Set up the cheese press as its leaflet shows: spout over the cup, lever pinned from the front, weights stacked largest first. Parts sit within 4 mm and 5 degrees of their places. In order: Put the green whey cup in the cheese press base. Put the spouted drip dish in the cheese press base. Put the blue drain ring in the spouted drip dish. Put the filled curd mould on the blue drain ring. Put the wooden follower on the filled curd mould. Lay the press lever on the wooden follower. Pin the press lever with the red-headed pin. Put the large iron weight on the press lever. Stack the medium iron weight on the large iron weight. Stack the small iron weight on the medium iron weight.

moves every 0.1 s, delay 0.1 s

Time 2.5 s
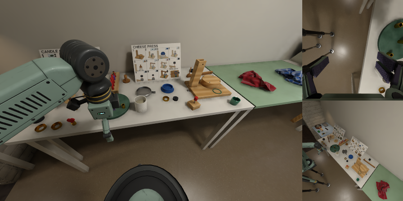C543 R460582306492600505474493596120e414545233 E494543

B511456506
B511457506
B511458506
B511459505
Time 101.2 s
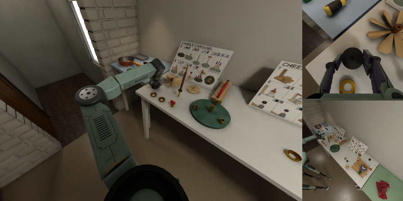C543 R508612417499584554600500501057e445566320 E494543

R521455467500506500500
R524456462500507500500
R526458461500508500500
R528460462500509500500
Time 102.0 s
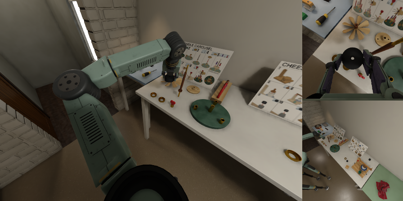C543 R530577387512584553598500478057e444548314 E494543

R538462468500511500500e519499514
R540462470500511499500
R542462472500510500500e530490514
R544462473500510500500e536494517
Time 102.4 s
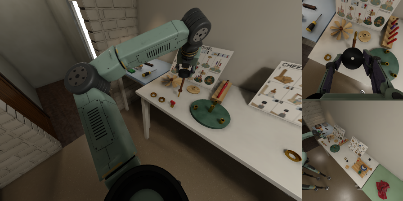C543 R546561373520584550593500463057e452544318 E494543

R545464477500510500500
R545464479500510499500
R546464481501509499500
R547465483501509500500e548490509
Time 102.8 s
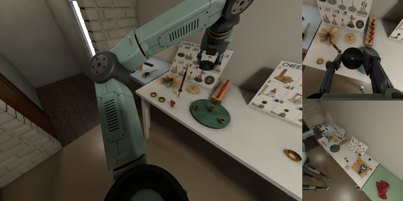C543 R566546363528584546586499449057e468538323 E494543

R549465485501509500500e553492508
R548468487501507499500e549486500
R544470489501506499500e545484495
R537474491501504499500e543493497
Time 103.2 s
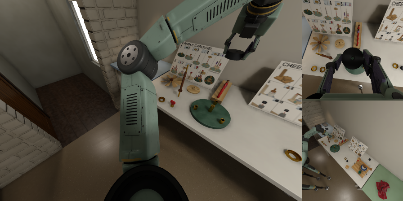C543 R587531357533584543579500439057e490532325 E494543

R527482495501503499500e533498498
R519488497
R508493498
hold
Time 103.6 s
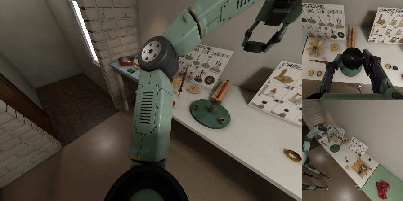C543 R598525355535584542577500436057e505529323 E494543

R499499500500500500500
hold
hold
R500498499
hold
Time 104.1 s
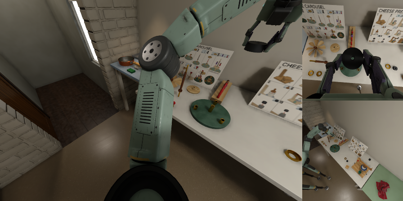C543 R598525355535584542577500436057e505529323 E494543

B500499497
B501495490
B503490481
B505484470
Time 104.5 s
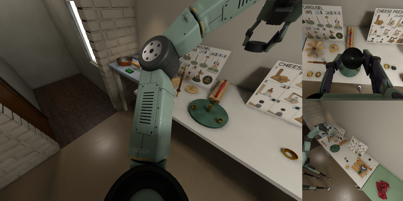C543 R598524355535584542577500436057e504529322 E494543

B507479460
B508476452
B508471443
B509468436
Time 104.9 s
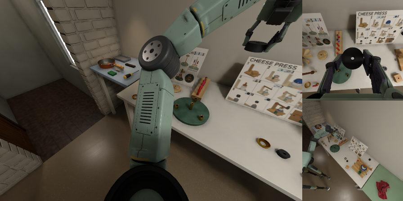C543 R598524355535584541577500436057e501529322 E494543

B509465433
B510463428
B510462426
B510461424
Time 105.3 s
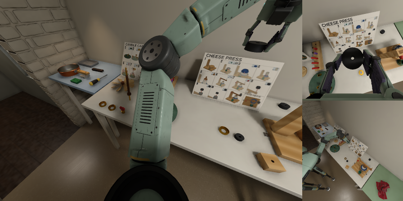C543 R598524355535584541577500436057e500529321 E494543

B511461423
B511462424
B510463426
B509464431
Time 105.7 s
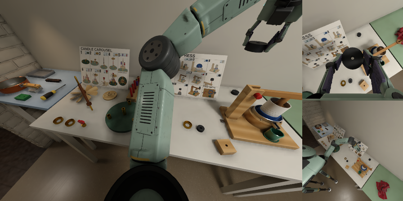C543 R598525355535584541577500436057e500529321 E494543

B509468438
B508471443
B507476453
B506480460
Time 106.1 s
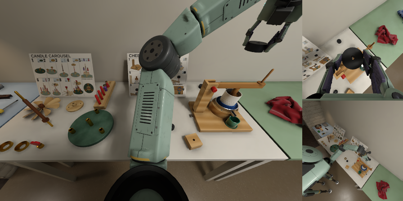C543 R598525355534584542577500436057e502528322 E494543

R499498499 B505485470
B503490480
B502495491
hold
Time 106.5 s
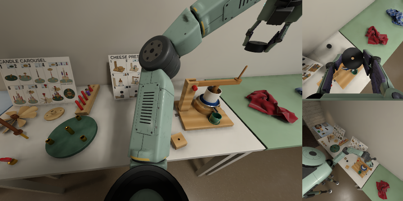C543 R598525355534584542577500436057e505529322 E494543

hold
hold
hold
hold
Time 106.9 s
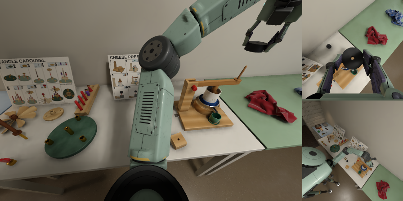C543 R598525355535584542577500436057e505529323 E494543

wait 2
E489498
E467493
E445488
E439486
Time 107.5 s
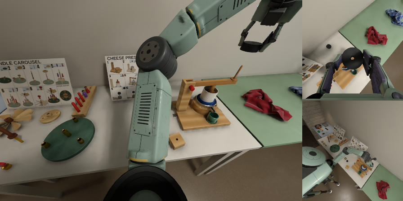C542 R592525359533584543580500440057e501529323 E492543

E455490
hold
hold
hold
